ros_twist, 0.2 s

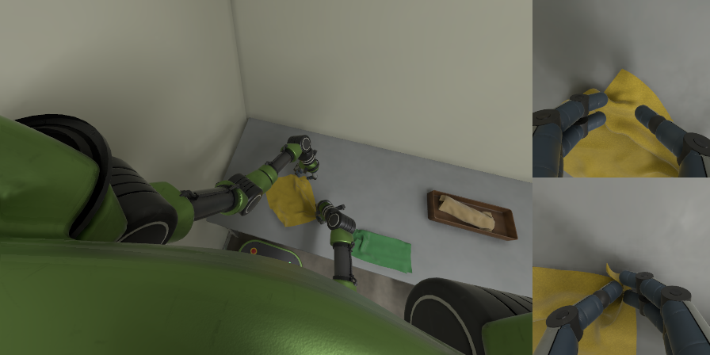R 380 -157 833, 9 0 -100, -82 -57 -7, 0, tips 0 -7 146, 12 7 148, -12 8 147. L 544 -39 869, 0 1 -100, -24 -97 -1, 29, tips 0 23 145, 12 -23 146, -12 -23 146. Base. Head 18 66. Camera 90 17 1764, 39 13 -91, 30 -95 0

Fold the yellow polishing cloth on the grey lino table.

right_twist: {linear: {x: 0.000, y: 0.000, z: 0.000}, angular: {x: 0.00, y: 0.00, z: 0.00}}
right_gripper: {position: 0.000}
right_thumb: {thumb_x: 0.000, thumb_y: 0.000, thumb_z: 0.000}
right_index: {index_x: 0.000, index_y: 0.000, index_z: 0.000}
right_middle: {middle_x: 0.000, middle_y: 0.000, middle_z: 0.000}
left_twist: {linear: {x: 0.005, y: -0.022, z: -0.047}, angular: {x: -0.01, y: 0.00, z: 0.41}}
left_gripper: {position: 0.032}
left_thumb: {thumb_x: 0.000, thumb_y: 0.027, thumb_z: 0.009}
left_index: {index_x: 0.000, index_y: -0.023, index_z: 0.009}
left_middle: {middle_x: 0.000, middle_y: -0.013, middle_z: 0.009}
cmd_vel: {linear: {x: 0.000, y: 0.000}, angular: {z: 0.00}}
head: {pan: 0.00, tilt: 0.00}
